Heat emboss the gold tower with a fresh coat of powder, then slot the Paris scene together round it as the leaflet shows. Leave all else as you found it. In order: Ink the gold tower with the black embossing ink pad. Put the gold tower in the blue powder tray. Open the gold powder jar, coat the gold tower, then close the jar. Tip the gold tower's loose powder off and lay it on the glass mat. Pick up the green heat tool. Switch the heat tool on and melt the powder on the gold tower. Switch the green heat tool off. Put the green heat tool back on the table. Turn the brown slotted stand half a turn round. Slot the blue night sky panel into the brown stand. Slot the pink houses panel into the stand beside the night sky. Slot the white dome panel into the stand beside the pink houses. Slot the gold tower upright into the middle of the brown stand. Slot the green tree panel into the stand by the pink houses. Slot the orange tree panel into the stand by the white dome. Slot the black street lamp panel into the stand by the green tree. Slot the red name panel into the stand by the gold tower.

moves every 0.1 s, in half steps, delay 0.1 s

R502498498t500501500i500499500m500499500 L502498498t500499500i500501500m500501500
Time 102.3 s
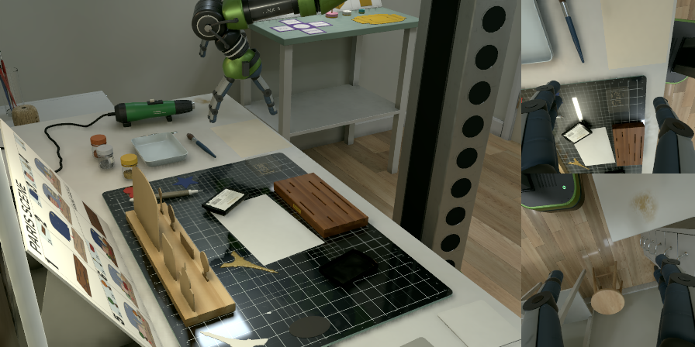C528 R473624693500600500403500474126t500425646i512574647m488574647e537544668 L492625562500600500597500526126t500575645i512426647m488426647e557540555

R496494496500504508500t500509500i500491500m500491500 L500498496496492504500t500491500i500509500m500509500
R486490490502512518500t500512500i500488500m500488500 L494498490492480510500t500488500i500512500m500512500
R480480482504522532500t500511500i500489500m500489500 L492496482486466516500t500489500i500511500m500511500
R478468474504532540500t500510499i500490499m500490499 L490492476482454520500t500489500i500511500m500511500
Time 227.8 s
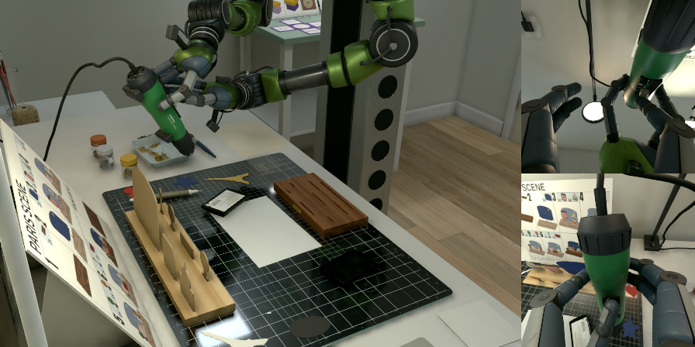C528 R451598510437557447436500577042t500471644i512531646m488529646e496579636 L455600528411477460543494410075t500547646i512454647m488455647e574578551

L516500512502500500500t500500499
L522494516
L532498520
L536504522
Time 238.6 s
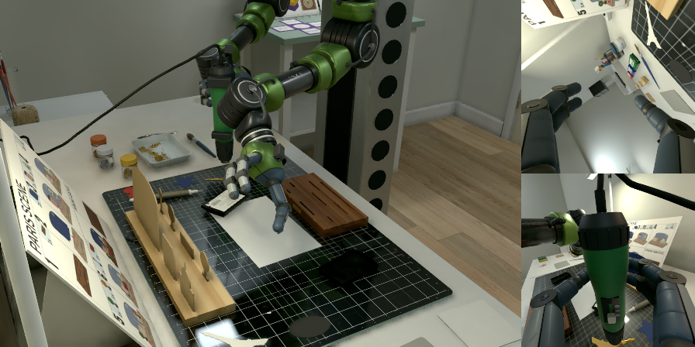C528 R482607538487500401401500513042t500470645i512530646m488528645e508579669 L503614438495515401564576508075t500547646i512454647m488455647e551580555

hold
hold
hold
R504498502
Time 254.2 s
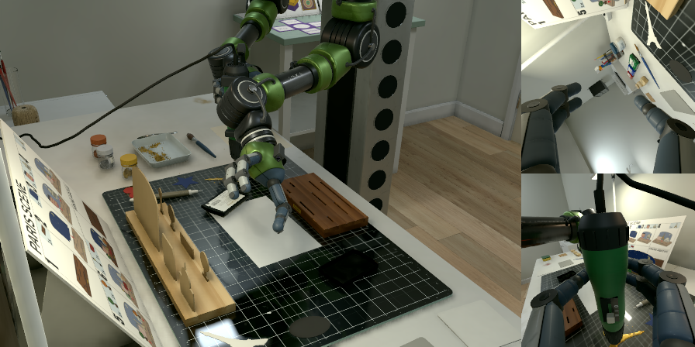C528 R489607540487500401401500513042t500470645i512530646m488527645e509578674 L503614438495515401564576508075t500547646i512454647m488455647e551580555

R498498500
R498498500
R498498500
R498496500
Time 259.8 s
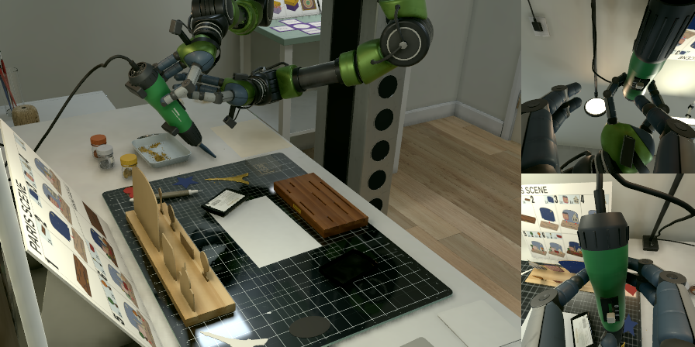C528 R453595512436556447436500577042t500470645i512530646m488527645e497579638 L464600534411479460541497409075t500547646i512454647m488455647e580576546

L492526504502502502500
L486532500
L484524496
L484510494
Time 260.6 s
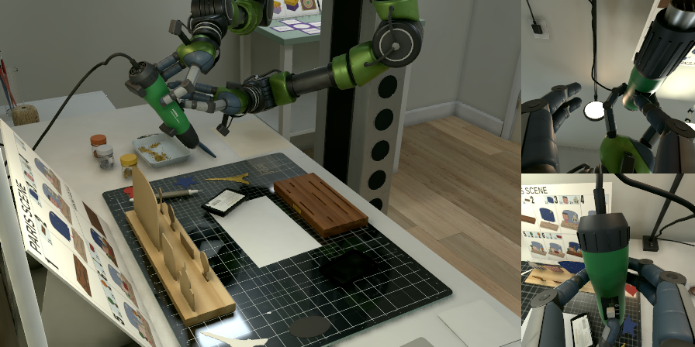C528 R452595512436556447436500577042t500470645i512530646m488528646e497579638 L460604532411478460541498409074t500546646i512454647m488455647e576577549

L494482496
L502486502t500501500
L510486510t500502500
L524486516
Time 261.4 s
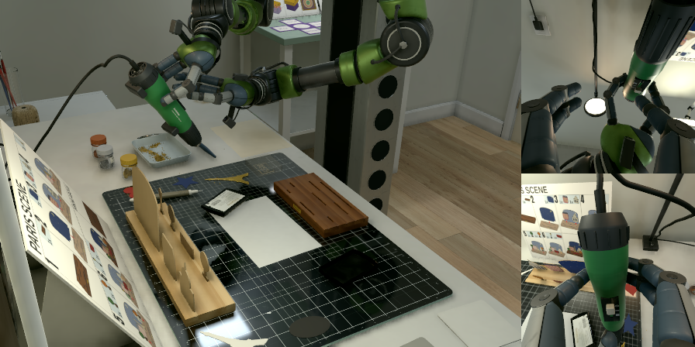C528 R453595512436556447436500577042t500470645i512530646m488528646e497579638 L464600534411479461541498409076t500547646i512454647m488455647e580576546

hold
hold
hold
R490496530500500500500 L524504510
R475496560502500498500 L544510514504496500500t500505500i500496500m500495500
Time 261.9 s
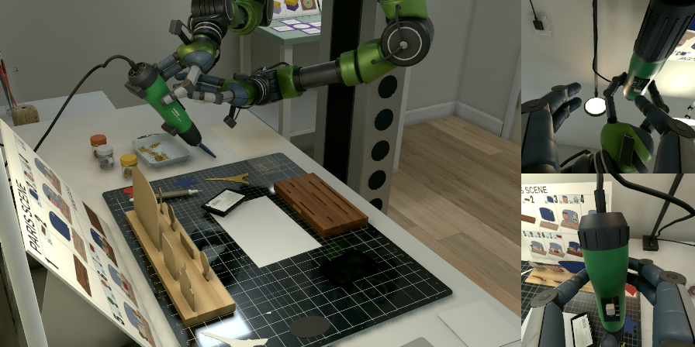C528 R452595512436556447436500577042t500470645i512530646m488528646e497579638 L464600534411478461541498409075t500546646i512454647m488455647e580575546

R459496596504502494500 L554518507514488500500t500513500i500487500m500487500
R449494616506504488500 L548520492526480502500t500521500i500480500m500479500
R443496627510508482500 L532522474538470502500t500521500i500478500m500478500
R441494631514512474500 L520522460548464502500i500485499
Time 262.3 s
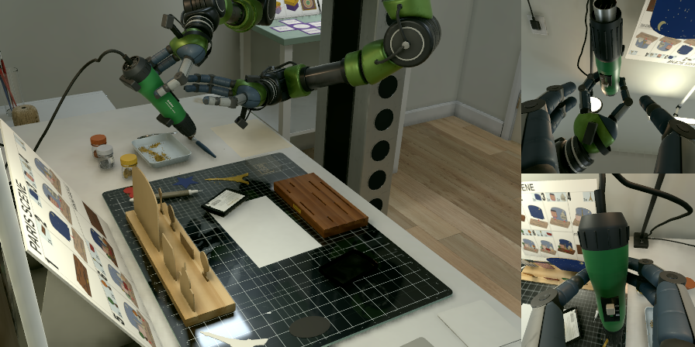C528 R447595525438559449437501577042t500470645i512530646m488528646e498580647 L472603535413481454546504411097t500558646i512443648m488443647e581574541

R441494631516514470500 L514522456552458502500t500508499
R441494629518514468500 L514520458554458505500
R443500629518514468500 L514520468554456505500t500501500
R445506629518514470500 L516520476556456505500
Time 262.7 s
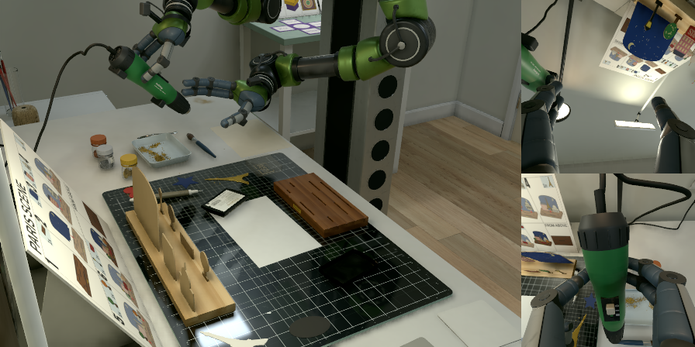C528 R436595547446573458442504582042t500470645i512530646m488528646e501580654 L475607527426496433564529429126t500573645i512429647m488428647e579575544

R451520628518514468500 L516520486554456503500
R457534626518514468500 L516520494554458503500
R463548624518514468500 L516520504556464509500
R465558624518514468500 L516520512560472515500
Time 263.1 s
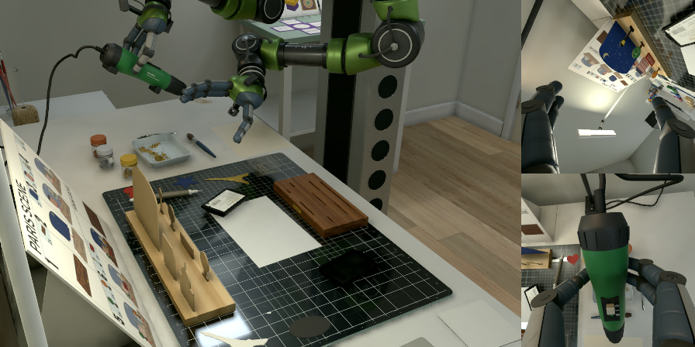C528 R427598569458586470449505586042t500470645i512530646m488528646e503580655 L478611523446519418577550460126t500573646i512428647m488428647e575577548

R467562624520514468500 L514522522562478523500
R469564624520514468500 L512522530562480525500
R467564622520514468500 L506522538562472521500
R467564622518514468500 L500522546562466513500
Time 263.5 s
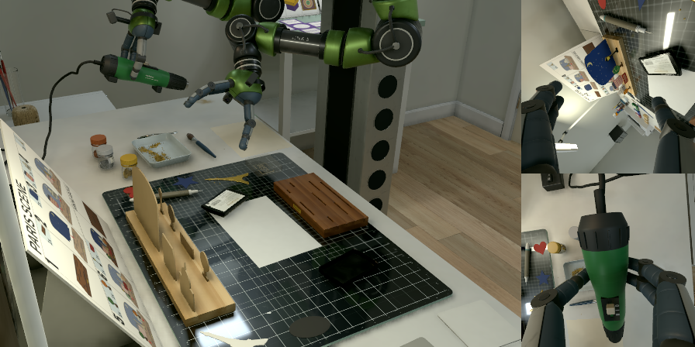C528 R421609591473595482457505590042t500470645i512530646m488528646e502580655 L480616526455543422574567494126t500573646i512428647m488428647e576577550

R467564620518514466500 L493522556564464509500
R471568616518514468500 L489522562566464511500
R483580598518512470500 L485524566568464511500
R499592578516510476500 L479524570570464511500
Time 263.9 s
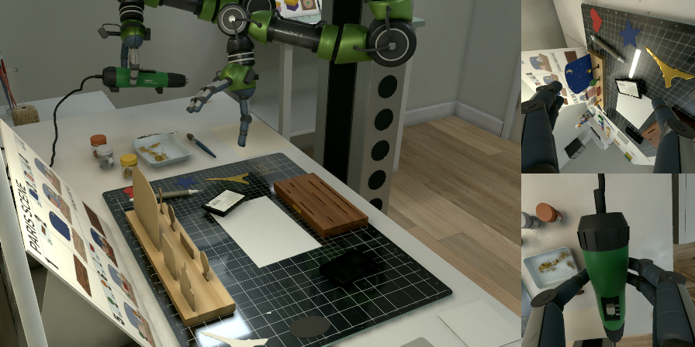C528 R415621611491599493465503594042t500470645i512530646m488528646e497580653 L480621535466567434566567534126t500573646i512428647m488428647e572578553

R514598550512506484500 L473526572570466503500
R520596530 L467528574570468497500
R518580514 L461528574570474489500
R512560506 L457528570568478485500
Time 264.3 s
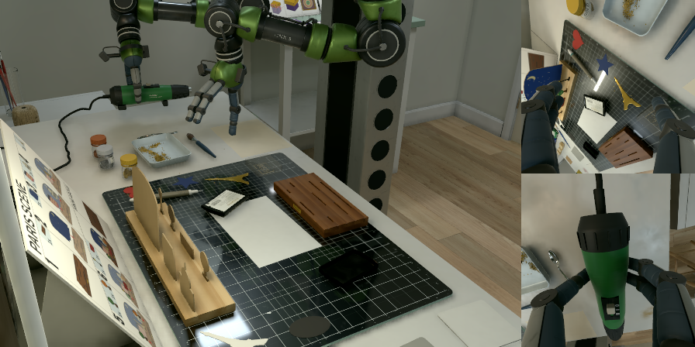C528 R416638622502600501469500595042t500470645i512530646m488528646e495580653 L475626548475588460553547571126t500573646i512428647m488428647e566579556

R504538502 L457526562560484489500
R502526500t500522493i500482496m500482495 L466522550550488494500
R502514500500500498500t500508498i500494499m500494499 L480514532532492498500
R502506500t500499500i500501500m500501500 L492506516
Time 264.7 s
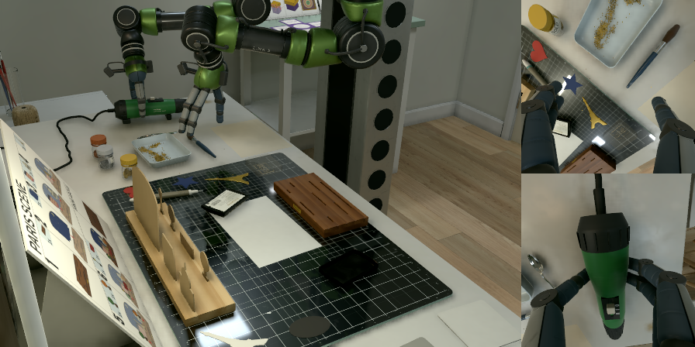C528 R417647623502600501469499595042t500470645i512530646m488528646e495580653 L468631560484598492545514588126t500573646i512428647m488428647e555580556

Rt500498500i500502500m500502500
Rt500497500i500503500m500503500
Rt500497500i500504500m500504500
R502498500t500488500i500511500m500512500
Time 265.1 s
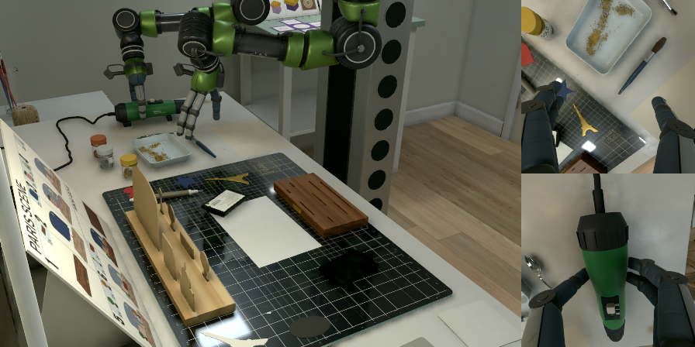C528 R417648623503600501469500595048t500467645i512533647m488531646e495580653 L467632562484599499544508590126t500573646i512428647m488428647e554580556

Rt500486500i500512500m500513500
R502496500t500489500m500511500
R502486500t500495500
R502472500
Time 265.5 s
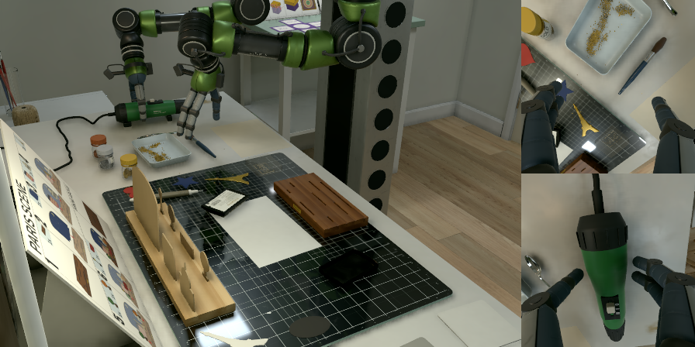C528 R417648623503600501469500595072t500455645i512544647m488543646e495580653 L467632562484599499544508590126t500573646i512428647m488428647e554580556

R504450500
R504436500
R502432500
R502440500
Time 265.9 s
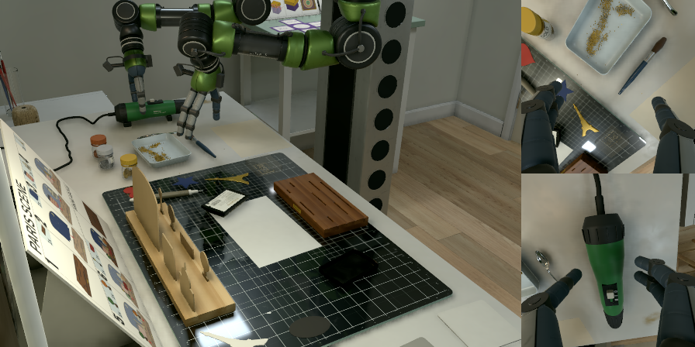C528 R417641623503600501469500595075t500453645i512545647m488545646e496580653 L467632562484599499544508590126t500573646i512428647m488428647e554580556

R502460500
hold
hold
hold
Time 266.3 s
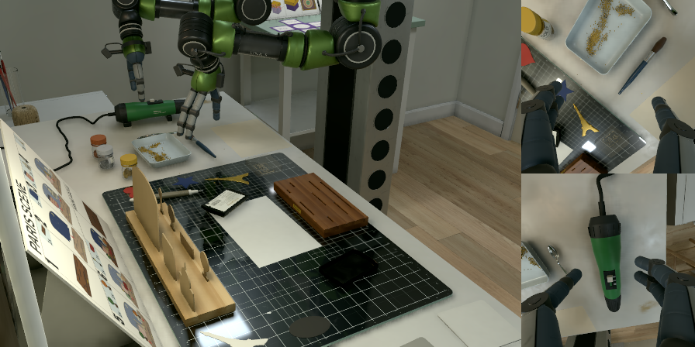C528 R418633623503600501469500595075t500453645i512545647m488545646e496580653 L467632562484599499544508590126t500573646i512428647m488428647e554580556

R500498500
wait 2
L502500498
R502498498
hold
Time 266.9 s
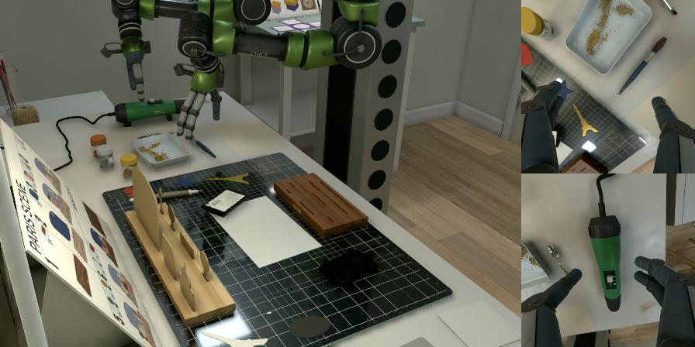C528 R417633623503600501469500595075t500453645i512545647m488545646e495580653 L467632562484599499544508590126t500573646i512428647m488428647e554580556

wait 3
Rt500496501i500504501m500505501
Rt500486502i500514502m500514502
Rt500478501i500523501m500519502
Rt500478499i500523499m500524499
